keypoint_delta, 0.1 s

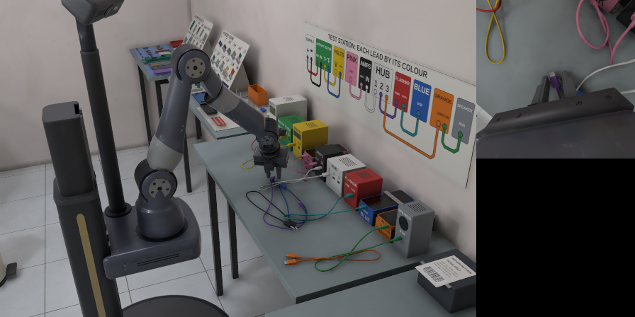R 89 814 1498, 11 91 40, 96 0 -27, 27. Base. Camera 1638, -2 45 89, 100 4 0

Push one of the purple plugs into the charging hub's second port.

R500478500499501499499500499 B500500500
